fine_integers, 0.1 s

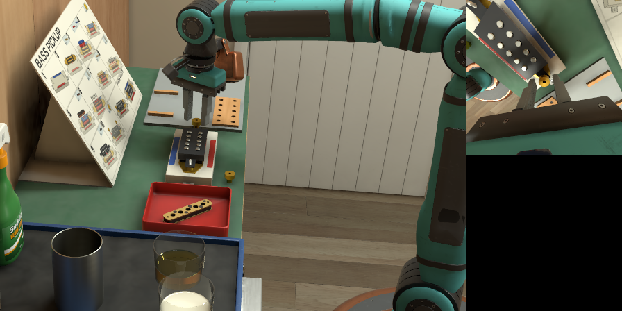R 611 -149 65, 0 0 -100, 91 -42 0, 33. Camera 448 1371 858, 4 -86 -50, -99 -9 7
61065,-14942,6481,26508,16853,-46,3338

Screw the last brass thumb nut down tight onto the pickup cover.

60794,-14630,8058,26076,17388,1,3338
